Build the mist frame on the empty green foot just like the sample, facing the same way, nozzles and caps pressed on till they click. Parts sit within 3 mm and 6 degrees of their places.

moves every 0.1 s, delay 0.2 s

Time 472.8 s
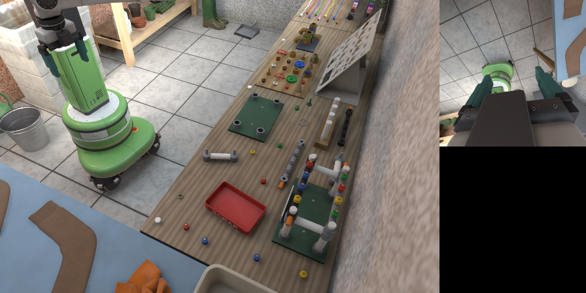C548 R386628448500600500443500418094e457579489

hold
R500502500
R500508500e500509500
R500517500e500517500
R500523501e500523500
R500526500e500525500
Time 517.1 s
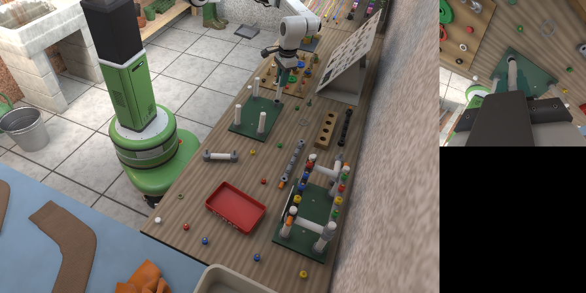C548 R564679499500600500533500406020e551617580

hold
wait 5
R500505501
R501510501
R501512501
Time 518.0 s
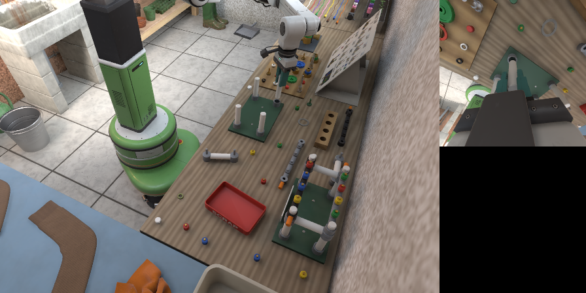C548 R564679499500600500533500406020e551617581

R501512501e499503500
R500513500
R500514500
R500515500500500500500
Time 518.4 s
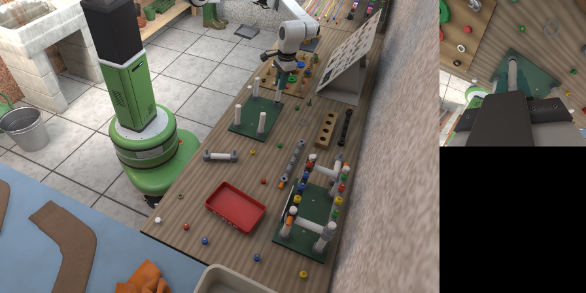C548 R564684500499600500533500406020e550619581

R500513500
R500507500
hold
hold
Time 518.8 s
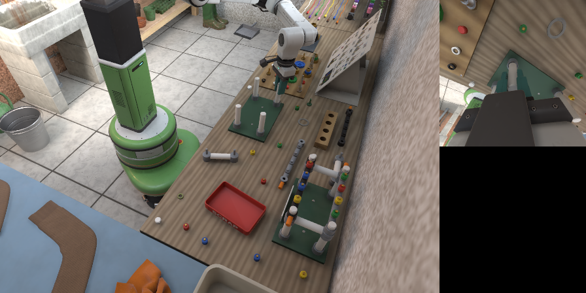C548 R564690500499600500533500406020e549623580

R500501500500500500519
hold
hold
hold
R499499500
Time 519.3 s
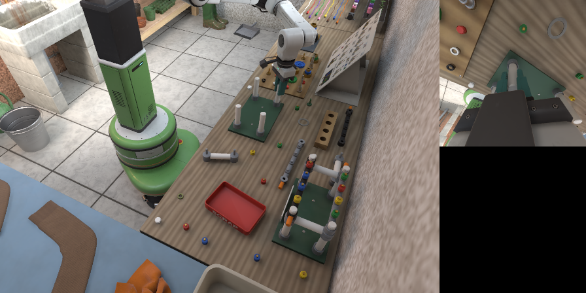C548 R564690500499600500533500406023e549623580

hold
R500496500
R500490500
R499479499
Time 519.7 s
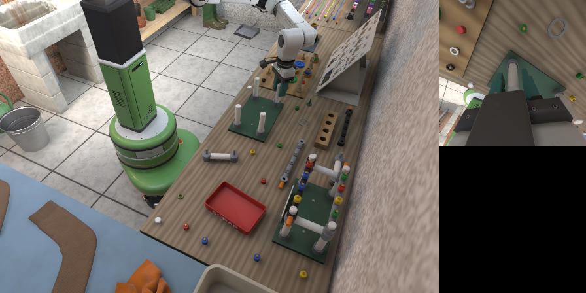C548 R564690500499600500533500406039e549623580

R498466497e506482500
R492460490500501500500e511478493
R483462479500503500500e517479482
R474473469500505500500
